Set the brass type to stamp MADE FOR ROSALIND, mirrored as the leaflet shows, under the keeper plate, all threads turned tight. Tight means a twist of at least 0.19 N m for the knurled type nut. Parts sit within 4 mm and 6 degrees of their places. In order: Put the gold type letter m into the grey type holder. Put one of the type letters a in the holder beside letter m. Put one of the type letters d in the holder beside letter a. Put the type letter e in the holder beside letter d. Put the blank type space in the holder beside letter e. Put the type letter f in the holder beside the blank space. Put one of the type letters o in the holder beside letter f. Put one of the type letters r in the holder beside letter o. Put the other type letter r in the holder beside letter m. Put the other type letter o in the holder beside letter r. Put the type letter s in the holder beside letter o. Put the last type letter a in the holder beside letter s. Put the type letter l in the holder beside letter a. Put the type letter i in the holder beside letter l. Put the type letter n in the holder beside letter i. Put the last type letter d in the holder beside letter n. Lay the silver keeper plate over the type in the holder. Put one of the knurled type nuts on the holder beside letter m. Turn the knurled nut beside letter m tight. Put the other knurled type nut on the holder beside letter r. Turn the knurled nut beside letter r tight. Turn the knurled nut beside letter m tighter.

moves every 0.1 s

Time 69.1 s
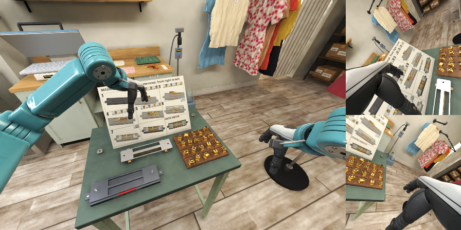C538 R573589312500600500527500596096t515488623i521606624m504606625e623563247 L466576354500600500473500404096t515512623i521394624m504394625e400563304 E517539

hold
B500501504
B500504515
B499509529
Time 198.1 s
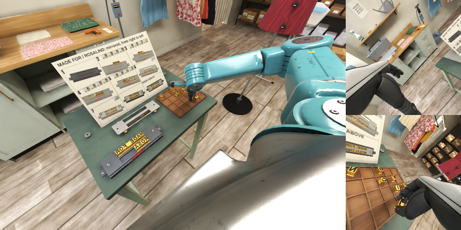C552 R521617366500600499526501597013t515532624i524560626m506560625e585548334 L363528262500600500563500422096t515512623i521394624m504394625e379529191 E462552

R483496483499468500500e513494493
R480499479499461500500e513493492
R479500478499458500500
R479500477498458500500
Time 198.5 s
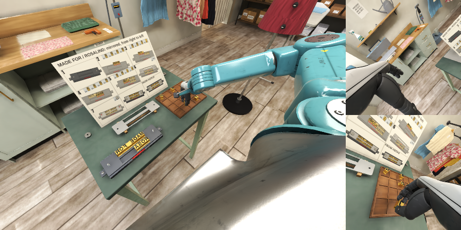C552 R513616358501600498472502596013t515532624i524559626m506560625e590546331 L363528262500600500562500422096t515512623i521394624m504394625e379530191 E462552

R479501477498458500500
R478501477498457500500
R478501477498457499500
R478500477499458499500
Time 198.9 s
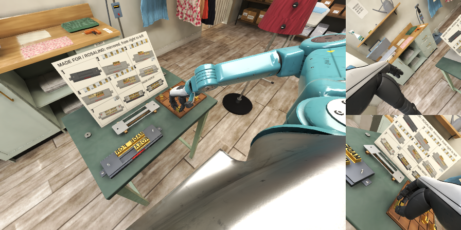C552 R504616347504600498420505560013t515532624i524559626m506560625e591545330 L363528262500600500563500422096t515512623i521394624m504394625e379530190 E462552

R478500477499458499500
R478500477499457499500e483496512
R478500477499457499500e476495515
R478500477500458499500
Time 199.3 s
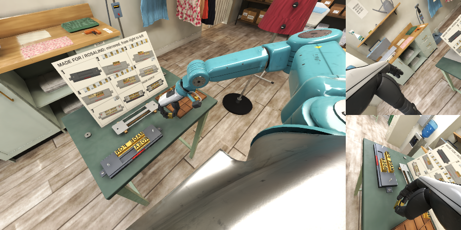C552 R495616337507600500400507501013t515532624i524559626m506560625e584544334 L363528262500600500563500422096t515512623i521394624m504394625e379530190 E462552

R478500476500458499500
R478500476500457499500
R478500476500457499500
R479500477501457499500
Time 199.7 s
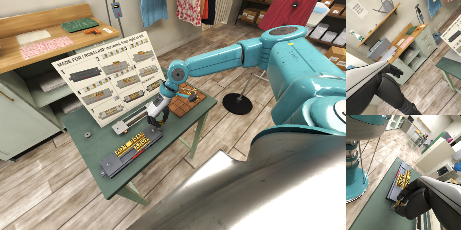C552 R485616327507600505419509441013t515532624i524559626m506560625e568545341 L363528262500600500563500422096t515512623i521394624m504394625e379529191 E462552

R479500477501457499500e452502510
R479500476501458499500
R479500477502458499500
R479500477502458500500
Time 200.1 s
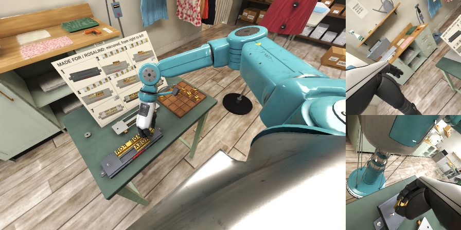C552 R476616317503599510471511405013t515532624i524559626m506560625e546547343 L363527262500600500563500422096t515512623i521394624m504394625e379529191 E462552

R479499477501458500500e446503494
R480500476501458500500e447500491
R480500477502458501500e448500487
R480500478502459501500e451500484
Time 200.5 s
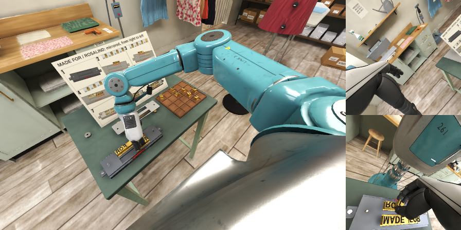C552 R467616307495599512533513406013t515532624i524559626m506560625e524548339 L363528262500600500563500422096t515512623i521394624m504394625e379529191 E462552

R482500481501464501500e458499483
R486500485501471500500
R491500491501482500500
R496501496501493501500
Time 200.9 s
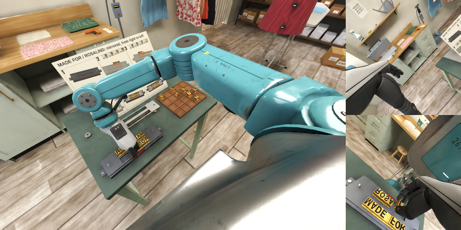C552 R461616300490599510569514429013t515532624i524559626m506560625e510548333 L363528262500600500563500422096t515512623i521394624m504394625e379530191 E462552

R499502499500498501500
R500503500500500500500
hold
R500501500
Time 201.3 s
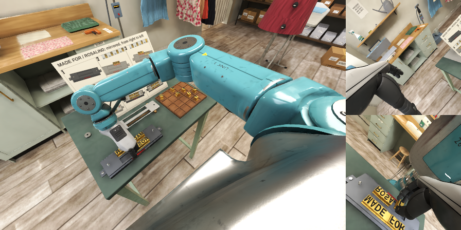C552 R460617300490599510570514430013t515532624i524559626m506560625e509549332 L363528262500600500563500422096t515512623i521394624m504394625e379530191 E462552

hold
hold
R501504501501499497500
R501508501501498494500
R500509500501499495500
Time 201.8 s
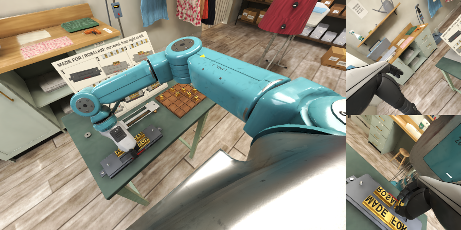C552 R461619300494599511572512431013t515532624i524559626m506560625e507550331 L363528262500600500563500422096t515512623i521394624m504394625e379530190 E462552

R500509500
R501508501
R501506501t502511497i498492497m500496499
R501503500
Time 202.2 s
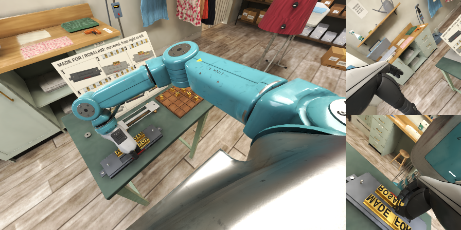C552 R461622300496599511572511431013t515532624i524559626m506560625e506552330 L363528262500600500563500422096t515512623i521394624m504394625e379530190 E462552

R502502499499500499500
R501502500496500497500
R499502502494500495500
R499502503494499494500
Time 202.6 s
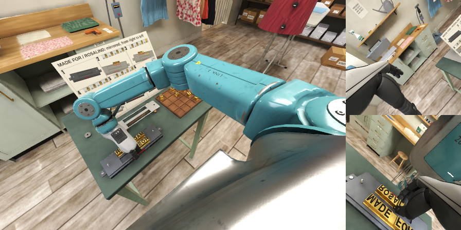C552 R462623300500600506572505431013t515531624i524559626m506560625e505554329 L363528262500600500563500422096t515512623i521394624m504394625e379530190 E462552

R499502503495499494500
R499501502497500496500
hold
hold
